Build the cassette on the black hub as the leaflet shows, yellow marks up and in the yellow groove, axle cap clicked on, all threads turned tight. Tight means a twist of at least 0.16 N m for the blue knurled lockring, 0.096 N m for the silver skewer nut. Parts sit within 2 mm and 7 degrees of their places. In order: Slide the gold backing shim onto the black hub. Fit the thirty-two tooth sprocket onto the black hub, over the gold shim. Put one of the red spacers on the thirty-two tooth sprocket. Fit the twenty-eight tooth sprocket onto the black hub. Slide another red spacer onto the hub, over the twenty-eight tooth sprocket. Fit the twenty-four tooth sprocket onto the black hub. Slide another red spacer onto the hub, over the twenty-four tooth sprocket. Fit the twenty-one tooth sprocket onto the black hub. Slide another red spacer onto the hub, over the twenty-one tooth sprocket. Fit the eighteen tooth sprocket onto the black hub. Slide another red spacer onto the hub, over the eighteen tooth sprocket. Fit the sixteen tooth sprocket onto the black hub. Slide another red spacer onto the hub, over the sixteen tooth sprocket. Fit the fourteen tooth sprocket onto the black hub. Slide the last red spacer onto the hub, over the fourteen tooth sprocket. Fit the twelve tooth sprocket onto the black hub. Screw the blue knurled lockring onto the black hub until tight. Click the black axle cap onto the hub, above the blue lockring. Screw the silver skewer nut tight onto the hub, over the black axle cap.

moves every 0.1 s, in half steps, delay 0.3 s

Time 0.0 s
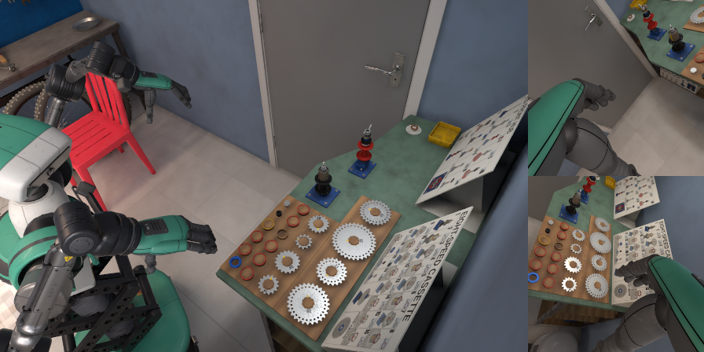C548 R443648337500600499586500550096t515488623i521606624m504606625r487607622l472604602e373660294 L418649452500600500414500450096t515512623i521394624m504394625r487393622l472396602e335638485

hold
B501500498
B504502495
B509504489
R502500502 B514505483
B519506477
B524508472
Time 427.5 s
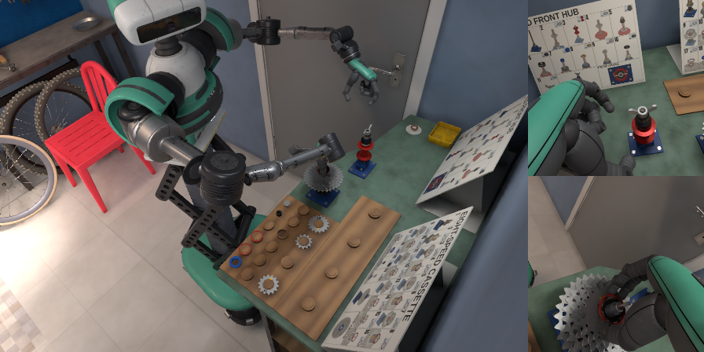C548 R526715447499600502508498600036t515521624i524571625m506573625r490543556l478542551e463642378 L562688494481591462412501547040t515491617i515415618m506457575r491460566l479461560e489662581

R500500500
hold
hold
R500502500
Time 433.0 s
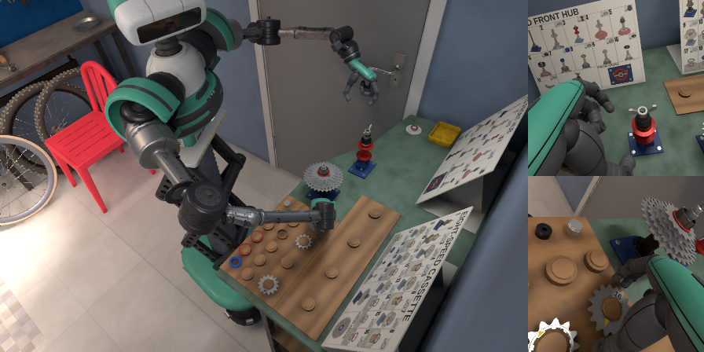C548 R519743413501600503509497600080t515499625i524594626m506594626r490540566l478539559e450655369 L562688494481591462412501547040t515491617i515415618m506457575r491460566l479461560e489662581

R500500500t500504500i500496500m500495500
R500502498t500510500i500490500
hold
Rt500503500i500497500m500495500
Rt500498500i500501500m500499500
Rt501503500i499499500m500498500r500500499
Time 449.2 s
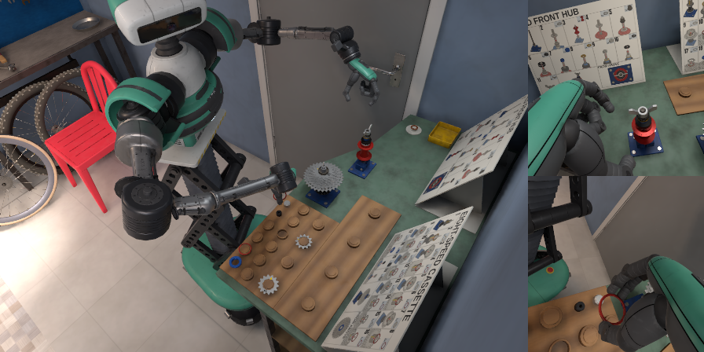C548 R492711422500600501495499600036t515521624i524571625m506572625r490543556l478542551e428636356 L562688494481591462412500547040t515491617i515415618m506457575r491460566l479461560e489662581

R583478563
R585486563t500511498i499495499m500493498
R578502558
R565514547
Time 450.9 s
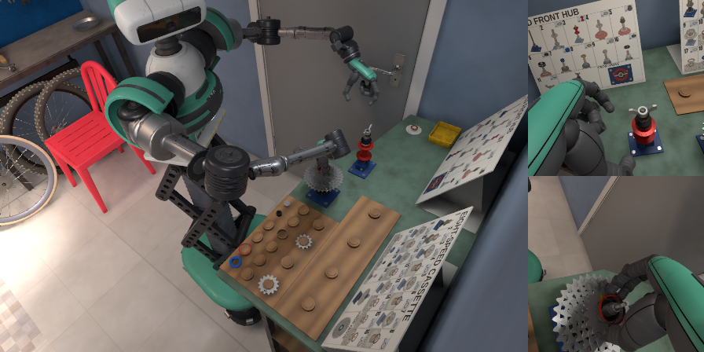C548 R527714447499600501495499600036t515521624i524571626m506572625r490543556l478542551e465641381 L562688494481591462412501547040t515491617i515415618m506457575r491460566l479461560e489662581

R500504500
hold
R500504502
R502502502
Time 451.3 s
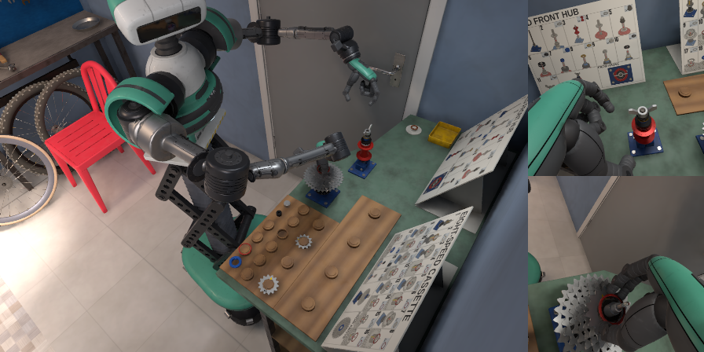C548 R526715447499600502495498600036t515521624i524571626m506572625r490543556l478542551e465642380 L562688494481591462412500547040t515491617i515415618m506457575r491460566l479461560e489662581

R500502500
hold
hold
R500500500
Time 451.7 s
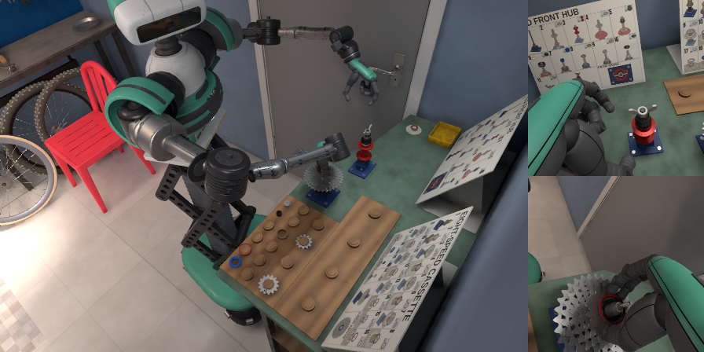C548 R527716447499600502495498600036t515521624i524571626m506572625r490543556l478542551e465642381 L562688494481591462412501547040t515491617i515415618m506457575r491460566l479461560e489662581

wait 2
Rt500504499i500498499m500497499
Rt500499500i500499500m500499500
Ri500501500m500501500
Rt500499500i500502500m500502500
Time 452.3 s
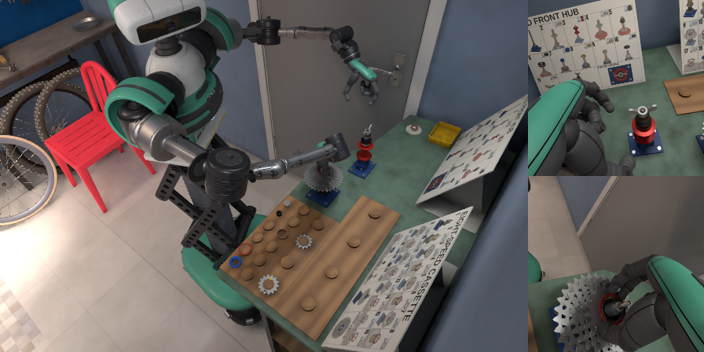C548 R527716447499600502495498600036t515521624i524571626m506572625r490543556l478542551e465643381 L562688494481591462412501547040t515491617i515415618m506457575r491460566l479461560e489662581

Rt500499500i500503500m500503500
Rt500497500i500503500m500503500
Rt500495500i500507500m500505500r500499504l500499503
Rt500497500
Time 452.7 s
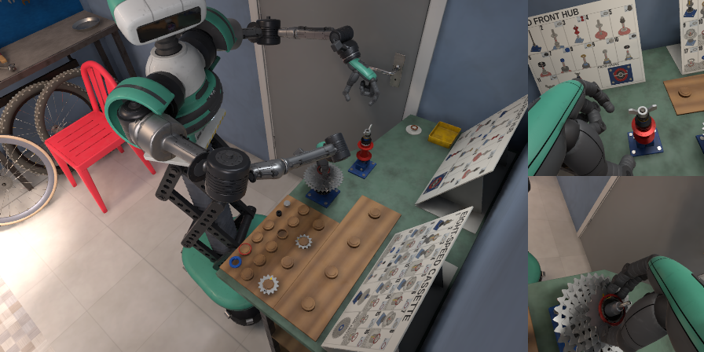C548 R527716447499600502495498600039t515519624i524572625m506574626r490543556l478542551e465642381 L562688494481591462412501547040t515491617i515415618m506457575r491460566l479461560e489662581

Rt500498500i500504500r500498507l501498506
Rl500499503
Rr500501503l500500503
Rr500500502l500500502
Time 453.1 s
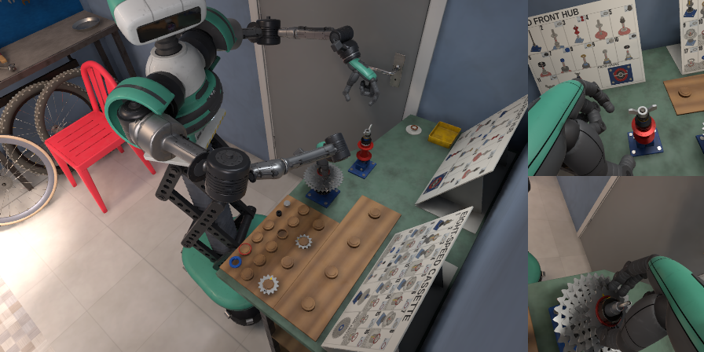C548 R527716447499600502495498600048t515515624i524578625m506579626r490542559l478541553e465642381 L562688494481591462412501547040t515491617i515415618m506457575r491460566l479461560e489662581

Rr500500502
Rr500499502
Rl501500501
R500488500500502502500t500494500i500505500m500505500
R500464500500504500500t500489500i500511500m500511500
R494442489500508500500l500499501e482464477
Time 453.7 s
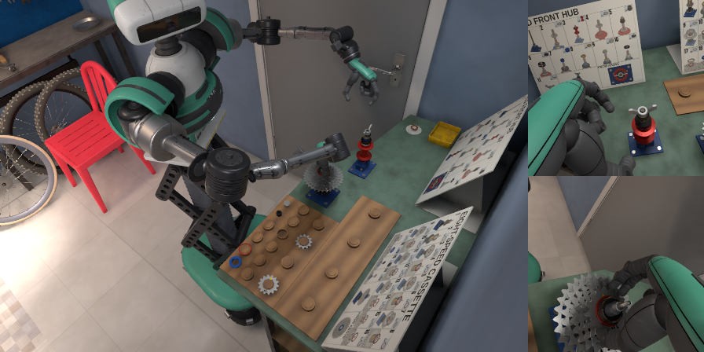C548 R527716447499600502495498600050t515514624i524579625m506579626r490541565l478540558e465642381 L562688494481591462412501547040t515491617i515415618m506457575r491460566l479461560e489662581

R481432468500512500500e464454460
R465442441500516500500e446464444
R453470419500514500500e428480435
R447496408500512502500e421494438
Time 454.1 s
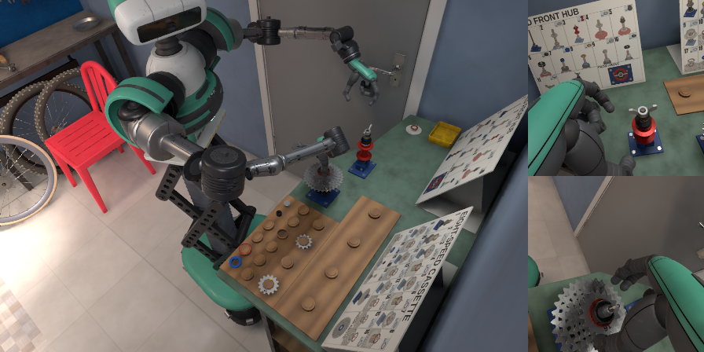C548 R526708446499600502499498600070t515505624i524590626m506589626r490541566l479539559e464639379 L562688494480591462412500547040t515491617i515415618m506457575r491460566l479461560e489662581

R445508406500512502500e416500443
R445516406500512502500e417504452
R447524408500514500500e414510457
R448526408500514500500e418508466
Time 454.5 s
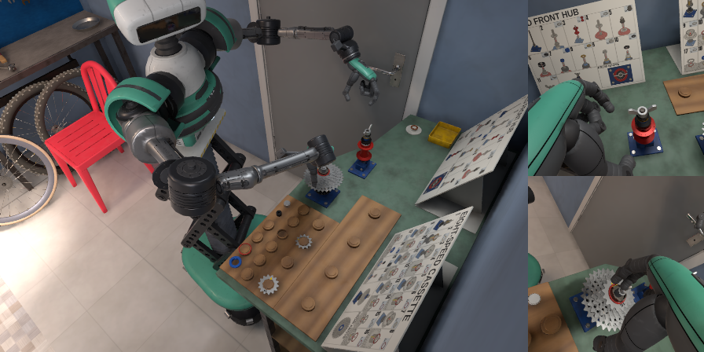C548 R516702429499600502509498600072t515504624i524590625m506590626r490541566l478539560e450634366 L562688494481591462412501547040t515491617i515415618m506457575r491460566l479461560e489662581

R447532408500514502500e419512472
R447526408500512500500e420510479
R447528408498512500500
R447530408498512502500
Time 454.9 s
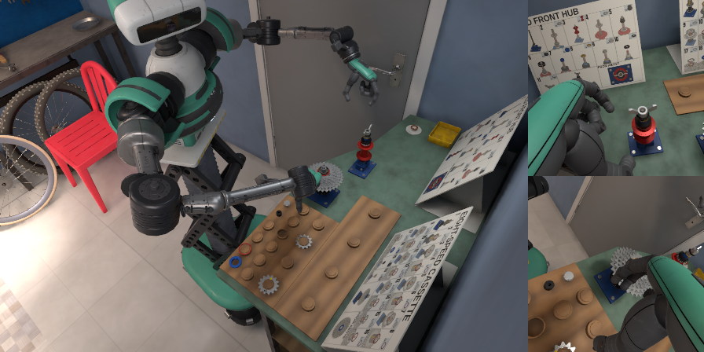C548 R505708410500600503519497598072t515504624i524590625m506590626r490541566l478539560e432635357 L562688494480591462412500547040t515491617i515415618m506457575r491460566l479461560e489662581

R447532408500512502500
R448530408500512500500
R448528408498512500500
R450532411498514502500
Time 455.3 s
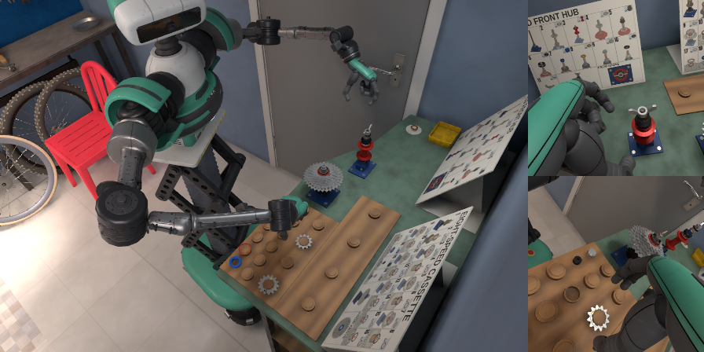C548 R495713394500600502527498596072t515504624i524590625m506590626r490541566l478539560e416638354 L562688494481591462412501547040t515491617i515415618m506457575r491460566l479461560e489662581

R451540417500516502500
R459552432500516500500
R470564450498512500500
R483566469498508500500
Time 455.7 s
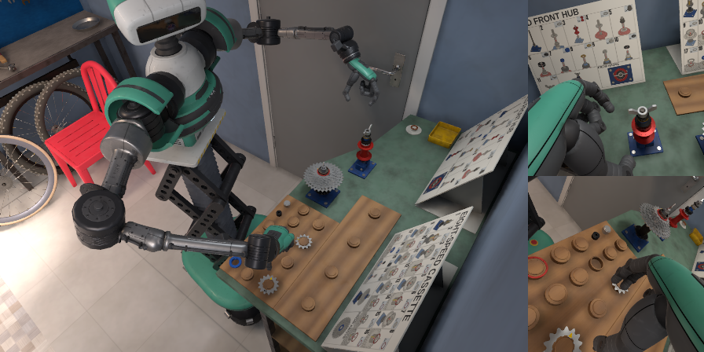C548 R484719375501600502536498593072t515504624i524590625m506590626r490541566l478539560e403640354 L562688494481591462412501547040t515491617i515415618m506457575r491460566l479461560e489662581

R492556487498506500500
R496536497
R498516500500502500500
hold
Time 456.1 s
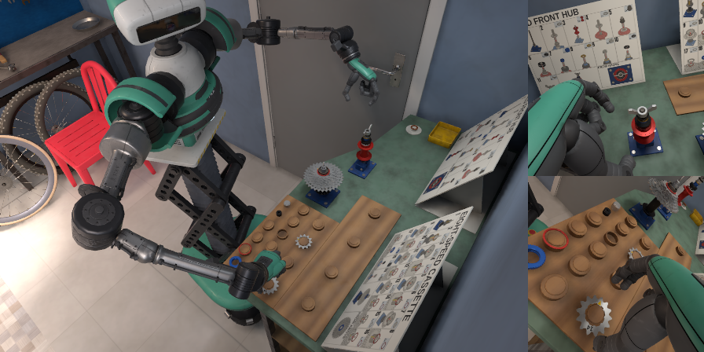C548 R478733363501600502544498590072t515504624i524590625m506590626r490541566l478539560e401641354 L562688494481591462412501547040t515491617i515415618m506457575r491460566l479461560e489662581

hold
hold
R500512502
R500524502
R500528502e518502499
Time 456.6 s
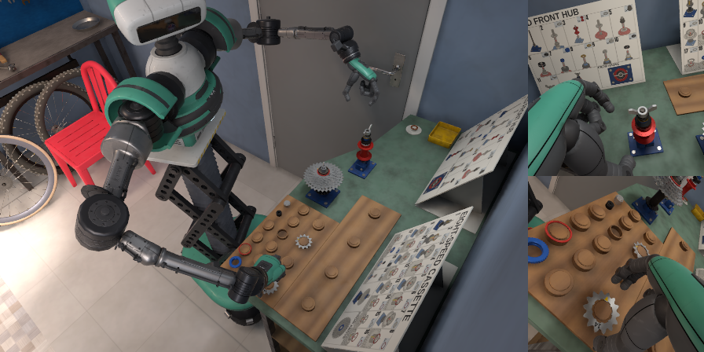C548 R477736363501600502546498589072t515504624i524590625m506590626r490541566l478539560e402642354 L562688494481591462412501547040t515491617i515415618m506457575r491460566l479461560e489662581

R500522500e518500499
R500516500500500498500
R498514500
R500508502
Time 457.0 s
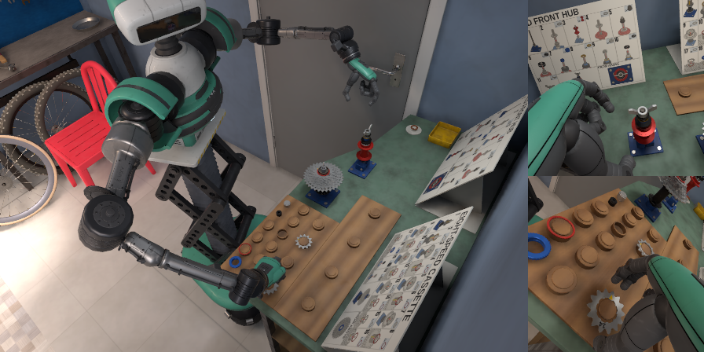C548 R477739363501600502546498589072t515504624i524590625m506590626r490541566l478539560e405643354 L562688494481591462412501547040t515491617i515415618m506457575r491460566l479461560e489662581

hold
R500500500
hold
Rt500504500i500497500m500497500
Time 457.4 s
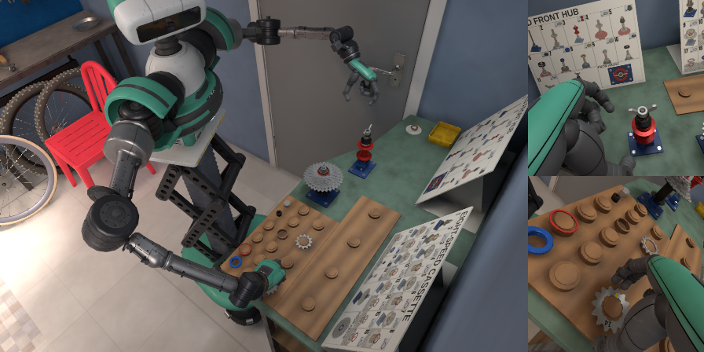C548 R477743363501600502546498589072t515504624i524590625m506590626r490541566l478539560e406643354 L562688494481591462412500547040t515491617i515415618m506457575r491460566l479461560e489662581

Rt500507500i500492500m500495500
Ri500495500
Rt500505500i500495500m500495500
Rt500504500i500496500m500495500
Rt500501500i500499500m500499500
Rt500505500i499498500m500498499r500500499l501501498
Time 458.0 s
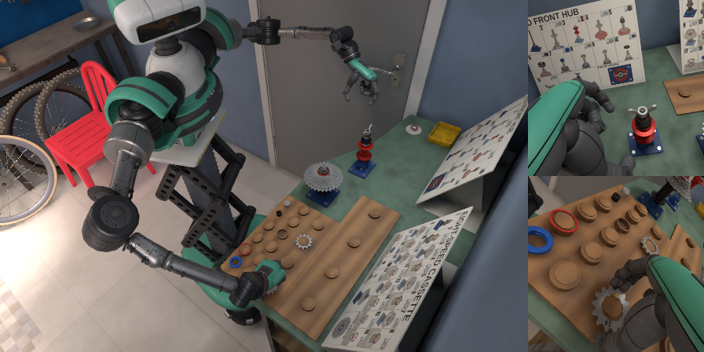C548 R477743363501600502546498589061t515509624i524584625m506586626r490541566l478539560e407643354 L562688494481591462412501547040t515491617i515415618m506457575r491460566l479461560e489662581

R500498500t500506500r500500497
R500490500t500507500i499497500m500497499l501500497
R500480500500498500500i500496500m500496500r500500497l500500497
R500464500500492500500r500500497
R500448502500486502500l500500498
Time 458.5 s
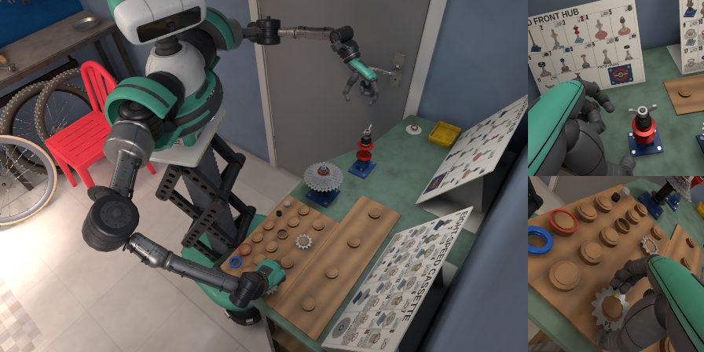C548 R477743363501600502546498589057t515511624i524583625m506584625r490541565l479539559e406643354 L562688494481591462412501547040t515491617i515415618m506457575r491460566l479461560e489662581

R507426509500480502500r500500497l500501498
R513410520500474500500
R524422540500468500500
R536446561500466500500r500501499l500501499
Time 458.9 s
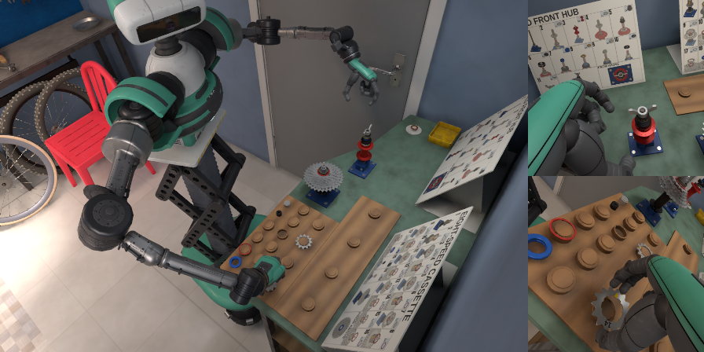C548 R477736363501600502541498591056t515512624i524582626m506583625r490540561l479539555e404642354 L562688494481591462412501547040t515491617i515415618m506457575r491460566l479461560e489662581

R548462579500466502500
R554466588500466502500e575488500
R555466592502466500500
R555466594502468500500
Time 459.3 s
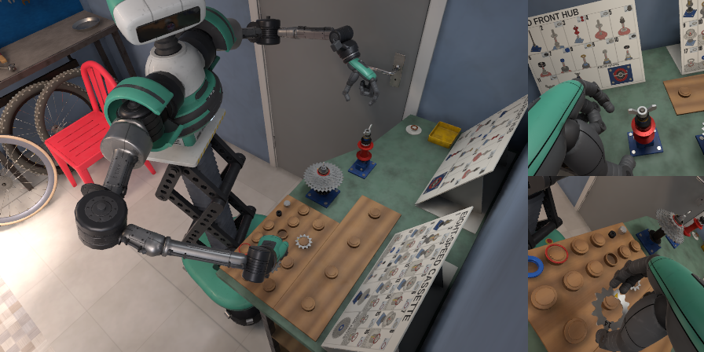C548 R482721371501600501521498598056t515512624i524582626m506583625r490541559l478541553e405640353 L562688494481591462412501547040t515491617i515415618m506457575r491460566l479461560e489662581

R553468594500468500500
R553468594500468500500
R553468594500468500500e592484532
R555468594500468500500
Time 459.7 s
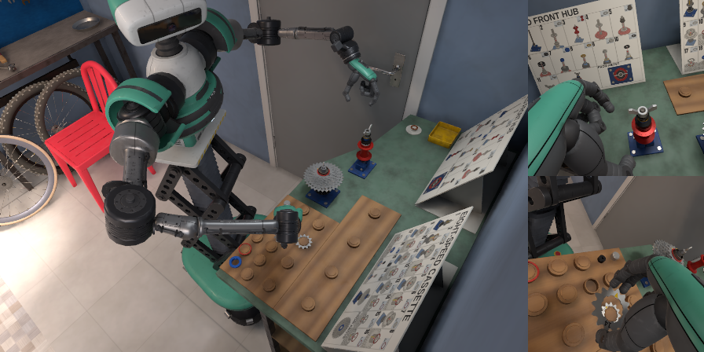C548 R493714390500600502497498600056t515512624i524582626m506583625r490541558l478541553e421638354 L562688494481591462412500547040t515491617i515415618m506457575r491460566l479461560e489662581

R555468592500466498500
R552472590502466500500
R552474588502468500500e587492563
R552480588500470498500
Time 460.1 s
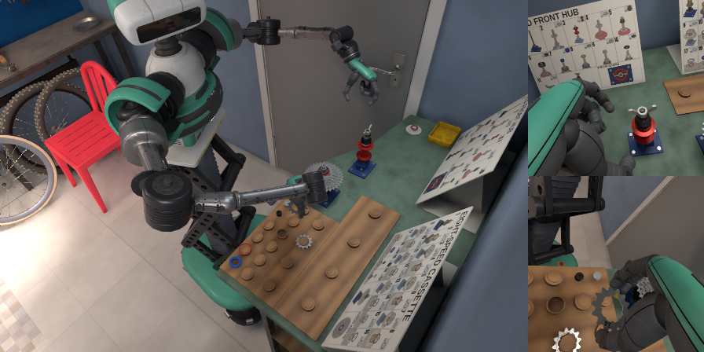C548 R505708409500600501474499596056t515512624i524582626m506583625r490541558l478541553e441635361 L562688494481591462412501547040t515491617i515415618m506457575r491460566l479461560e489662581

R553488592498470498500
R552496592500470498500
R545506581500472500500e564514590
R534518561500474500500e549514581
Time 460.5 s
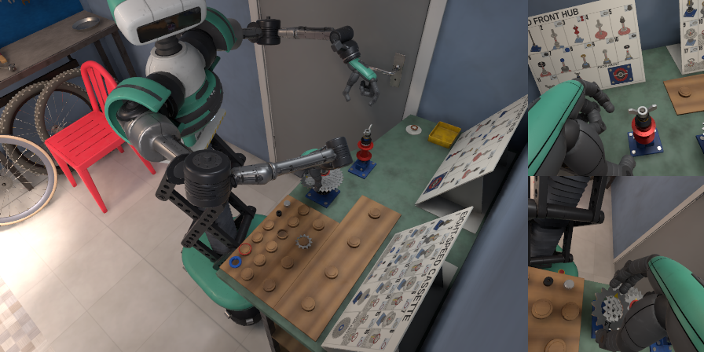C548 R516703427499600502452498588056t515512624i524582626m506583625r490541558l478541553e459634374 L562688494481591462412500547040t515491617i515415618m506457575r491460566l479461560e489662581

R522534538500478498500e534520563
R513544520500480498500e522526548
R505546507498484498500
R502540502498488500500
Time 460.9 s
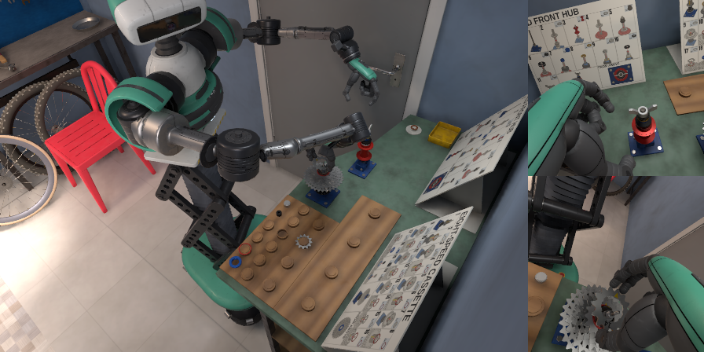C548 R525704444498600502435498576056t515512624i524582626m506583625r490541558l478541553e473638392 L562688494481591462412500547040t515491617i515415618m506457575r491460566l479461560e489662581

R500524500500494500500
hold
R500500500500500498500
hold
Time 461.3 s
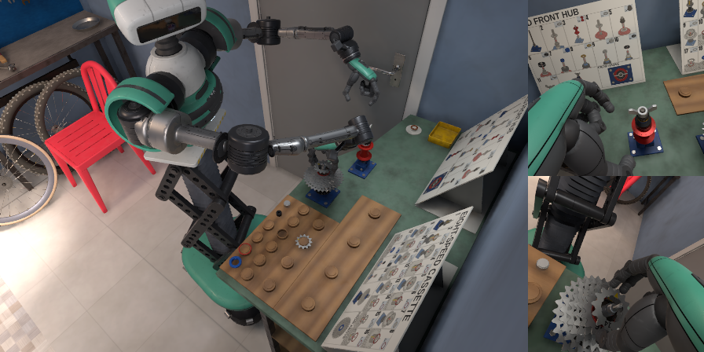C548 R527713446499600501427498568056t515512624i524582626m506583625r490541558l478541553e477643400 L562688494481591462412501547040t515491617i515415618m506457575r491460566l479461560e489662581

hold
R500502500500498500500
R500506502
R500506502
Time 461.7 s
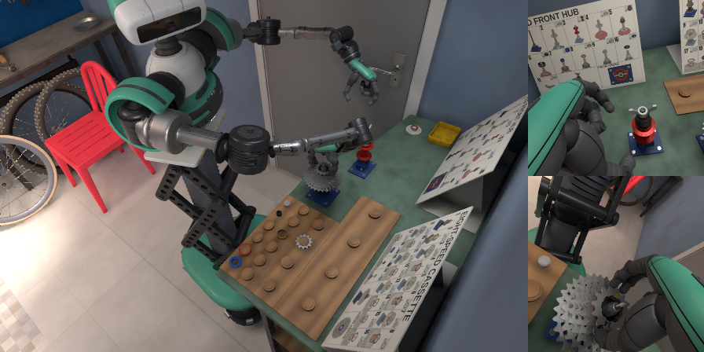C548 R527714447499600501426498567056t515512624i524582626m506583625r490541558l478541553e477644400 L562688494481591462412501547040t515491617i515415618m506457575r491460566l479461560e489662581

R500504500
R500502500
hold
R500502502
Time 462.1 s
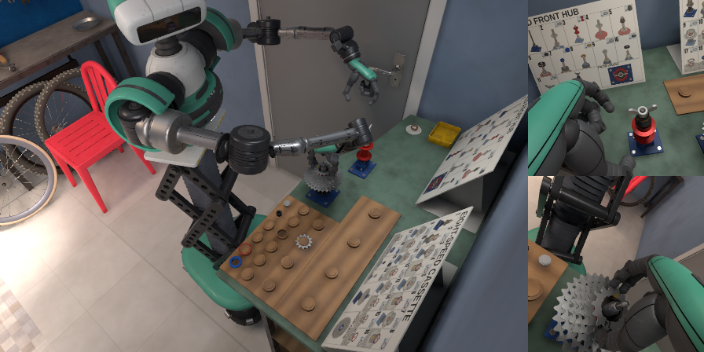C548 R527715447499600501425498566056t515512624i524582626m506583625r490541558l478541553e477644401 L562688494481591462412500547040t515491617i515415618m506457575r491460566l479461560e489662581

hold
R498502500
hold
hold
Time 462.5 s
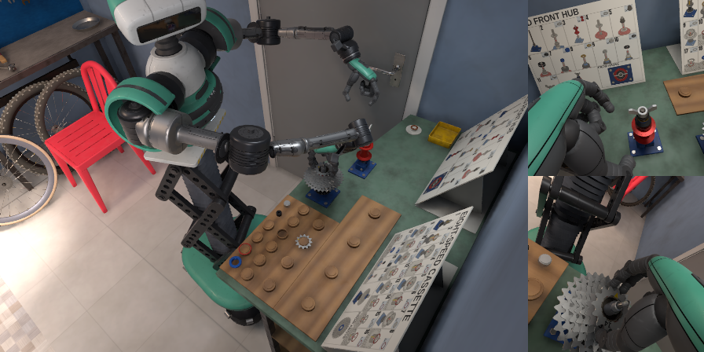C548 R527715447499600501425498566056t515512624i524582626m506583625r490541558l478541553e477645401 L562688494481591462412501547040t515491617i515415618m506457575r491460566l479461560e489662581

R500500500
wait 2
R500502500
R500504500
hold
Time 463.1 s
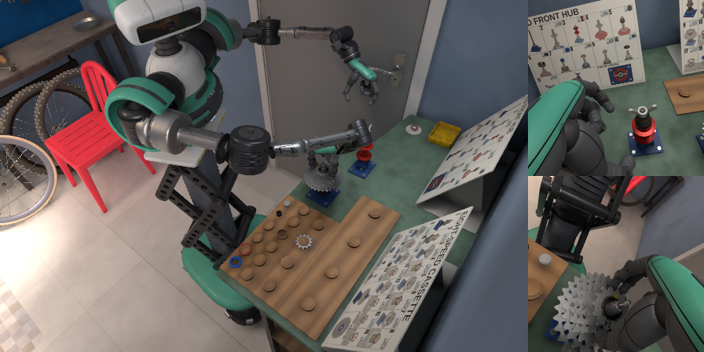C548 R527716447499600501425498566056t515512624i524582626m506583625r490541558l478541553e477645401 L562688494481591462412501547040t515491617i515415618m506457575r491460566l479461560e489662581

hold
Rt501505500i499498500m500498500r500501500
Rt500502500i500499500m500499500r500501500
Rt500499500i500501500m500501500r500499500
Rt500499500i500501500r500499500
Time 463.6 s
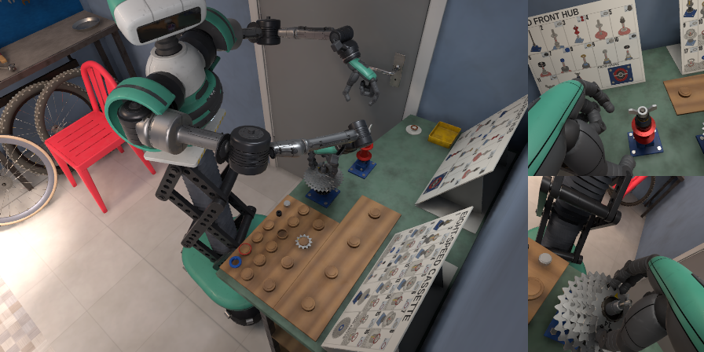C548 R527717447499600502425498566056t515512624i524582626m506583625r490541558l478541553e477645401 L562688494481591462412501547040t515491617i515415618m506457575r491460566l479461560e489662581

Rt500498500i500502500m500502500
Rt500497500i500503500m500503500
R498500500t500494500i500505500m500505500r500500501l500500501
Rt500495500r500500504
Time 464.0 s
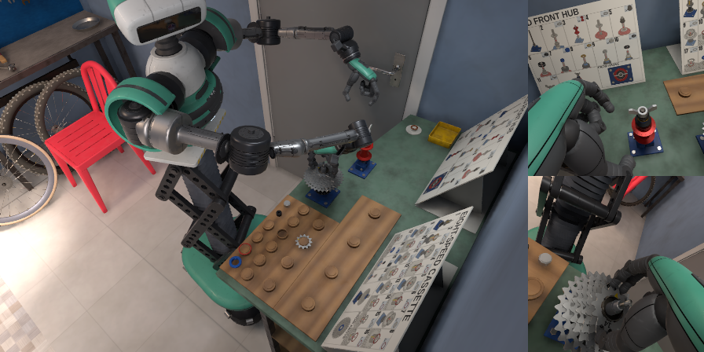C548 R527717447499600501425498566059t515510625i524583626m506584625r490541559l478541553e477645401 L562688494481591462412501547040t515491617i515415618m506457575r491460566l479461560e489662581

R500500500i500503500m500502500r500499504l501497503
Rr500499504l501498503
Rr500499503l501499503
Rl500500502
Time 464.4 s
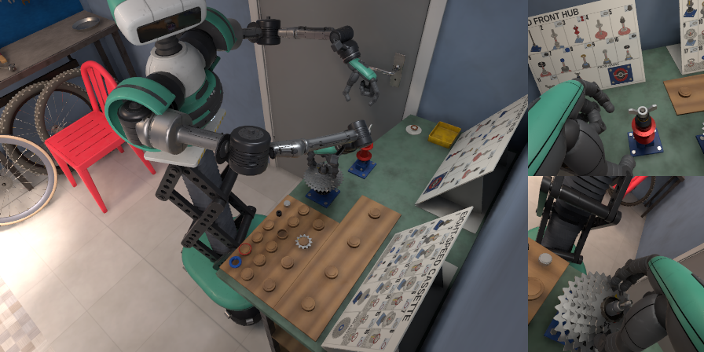C548 R527717447499600501425498566068t515505625i524588626m506589625r490541560l478541554e477645401 L562688494481591462412501547040t515491617i515415618m506457575r491460566l479461560e489662581

Rr500500502l500500502
Rl500500502
hold
R500496500t500502500i500498500m500497500l500500501
R500476500500502500500t500504500i500496500m500495500
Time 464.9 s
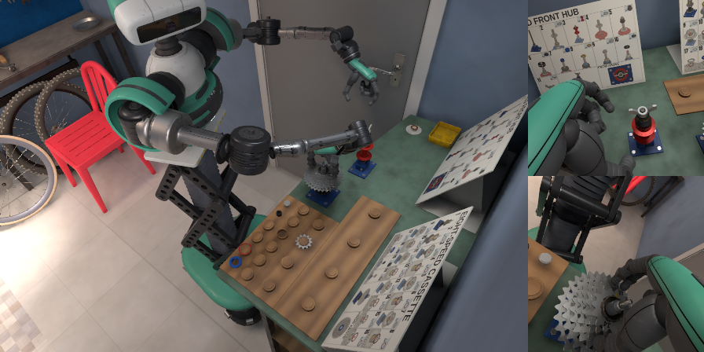C548 R527717447499600501425498566070t515504625i524589626m506589625r490540565l479539558e477645401 L562688494481591462412501547040t515491617i515415618m506457575r491460566l479461560e489662581

R496452497500506500500t500504500m500495500
R482432485500510500500t500504500i500496500m500495500e484454453
R463428469500512500500t500504500i500496500
R439450451500512500500t500504500i500496500
R421482438502512500500i500499500m500498500
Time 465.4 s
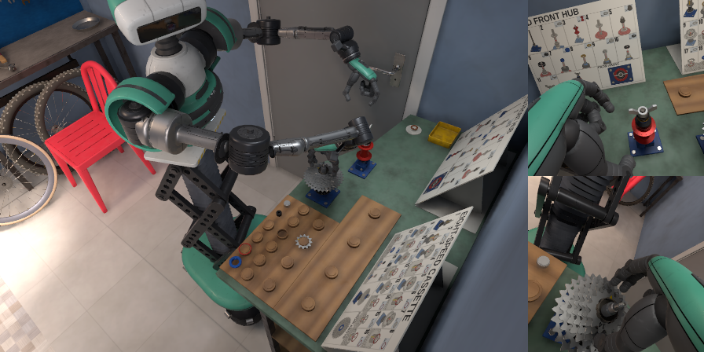C548 R527714447499600501426498567065t515506625i524586626m506586625r490540566l479539559e476643399 L562688494481591462412500547040t515491617i515415618m506457575r491460566l479461560e489662581

R412504431502510502500t501510500i499495500m500494499r500501498l500500499e423486404
R413514429500510502500t500501500i500499500m500499500r500501500l501500500e421490416
R414522431500510502500m500501500r500500501e417496425
R414530433502512502500i500502500l500500501e414506433
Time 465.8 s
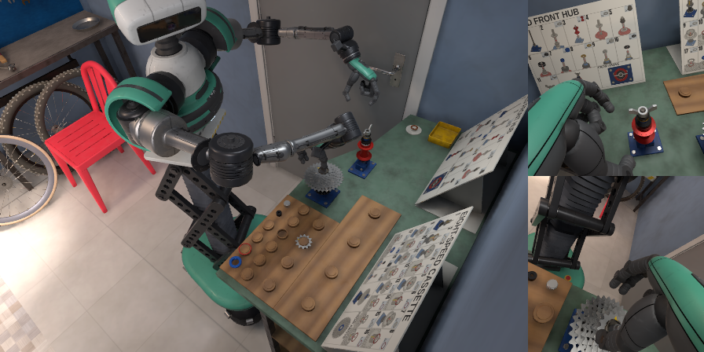C548 R516702438500600501432499574055t515511625i524582626m506582626r490540566l478539559e467635382 L562688494481591462412501547040t515491617i515415618m506457575r491460566l479461560e489662581

R414534433502512502500
R414536433500512502500
R416534433500510502500
R418534433500510502500
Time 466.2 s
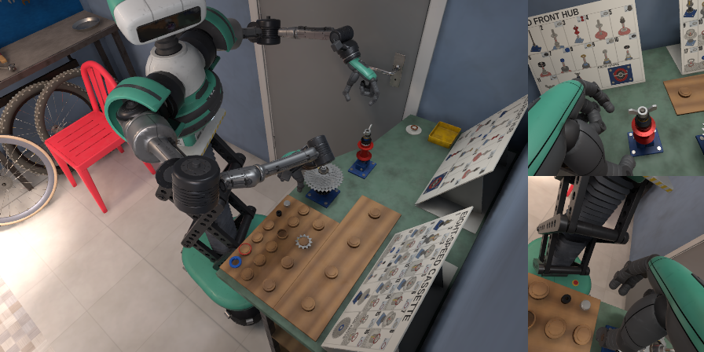C548 R498706424500600501438499578053t515513625i524581626m506581625r490540566l479539559e449634366 L562688494481591462412501547040t515491617i515415618m506457575r491460566l479461560e489662581

R418534435500510502500
R418534435500512502500
R421540438500512502500
R428548443500512502500
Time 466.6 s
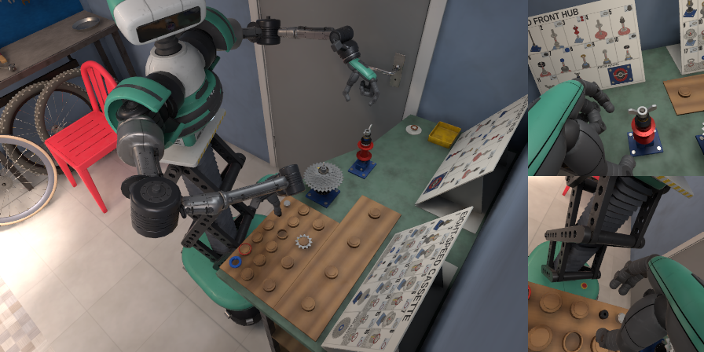C548 R481714411500600502445499583054t515512625i524581626m506581625r490540566l478539560e429637356 L562688494481591462412501547040t515491617i515415618m506457575r491460566l479461560e489662581

R444562456500512502500
R463570469500510500500
R482562485498506500500
R493548495498504500500e514506500
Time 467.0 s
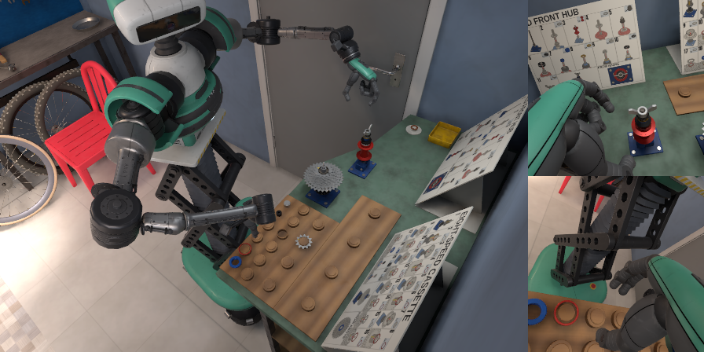C548 R464722398500600502452498588054t515512625i524581626m506581625r490540566l478539560e410640353 L562688494481591462412501547040t515491617i515415618m506457575r491460566l479461560e489662581

R498526500500502500500e514496498
R500508500e510496500
Re500500500
hold
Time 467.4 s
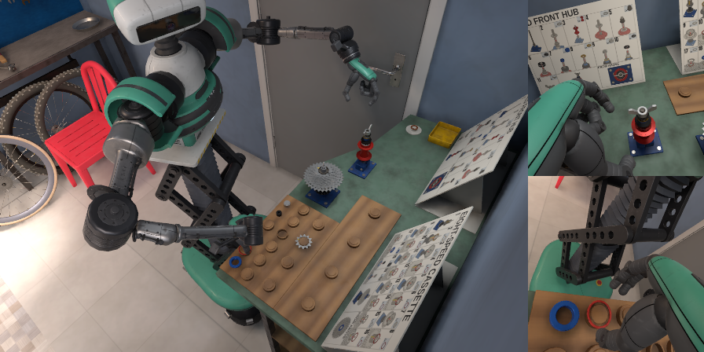C548 R459734394499600501457498590054t515512625i524581626m506581625r490540566l478539560e408642354 L562688494481591462412501547040t515491617i515415618m506457575r491460566l479461560e489662581

hold
R500512498
R502524498
R502526500
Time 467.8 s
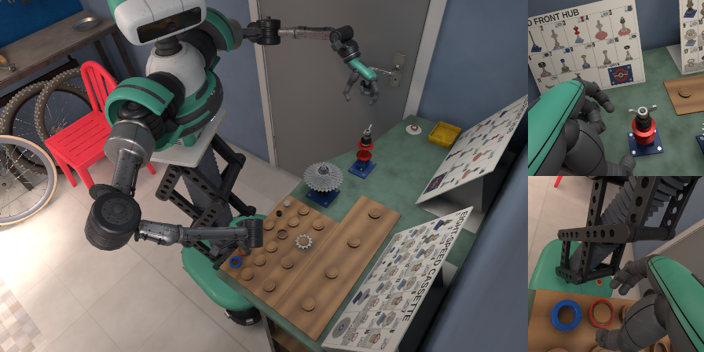C548 R459736394499600502457498590054t515512625i524581626m506581625r490540566l478539560e409641353 L562688494481591462412501547040t515491617i515415618m506457575r491460566l479461560e489662581

R500520500
R498516500
R498512500
R500506500
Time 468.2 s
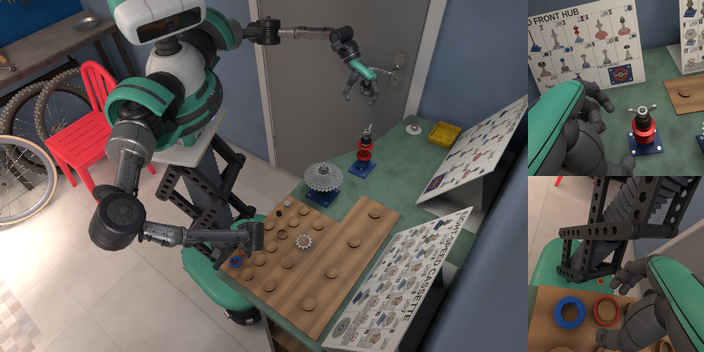C548 R459740394499600502457498590054t515512625i524581626m506581625r490540566l478539560e411642354 L562688494481591462412500547040t515491617i515415618m506457575r491460566l479461560e489662581

hold
hold
R502500500t500503500i500497500m500497500
R502502500t500509500i500492500m500492500
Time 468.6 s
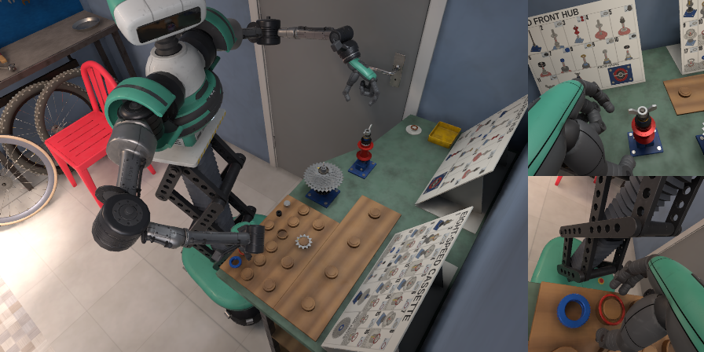C548 R459742394499600502457498590054t515512625i524581626m506581625r490540566l478539560e412643354 L562688494481591462412501547040t515491617i515415618m506457575r491460566l479461560e489662581

Rt500504500i500495500m500495500
Rt500506499r500500499l501500499
Rt500501500i500497500m500498500r499500500l501500500
Rt500504500i500494500m500495500
Rt500503500
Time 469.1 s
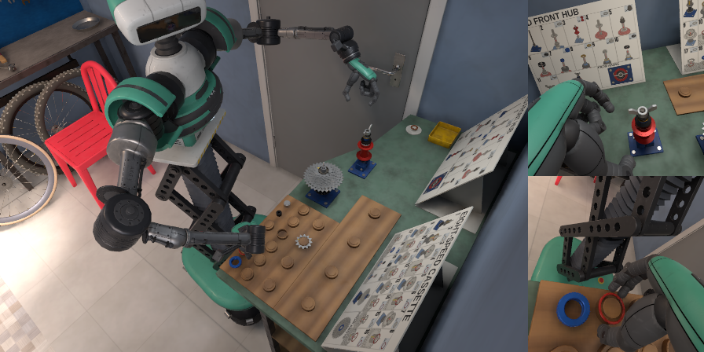C548 R460743394500600502457498590042t515518625i524575626m506575625r490540566l478539560e413643354 L562688494481591462412501547040t515491617i515415618m506457575r491460566l479461560e489662581

Rt500501500i500499500m500499500
R500498498t500505499i500498499m500499499r500500499l500500499
R500490498t501510498i500496498m500497498r500500497l500500498
R500480500t501512498i499494499m500495499l501500497
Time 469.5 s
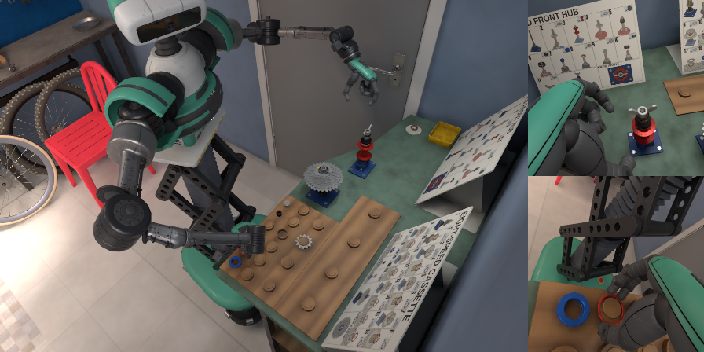C548 R460743394499600502457498590037t515520625i524572626m506572626r490540566l479539560e413643354 L562688494481591462412501547040t515491617i515415618m506457575r491460566l479461560e489662581

R500466500m500495499r500500497
R502450502i499494499m500494499r500500497l501501497
R507428505
R516412515t500511498r500500497l500500498
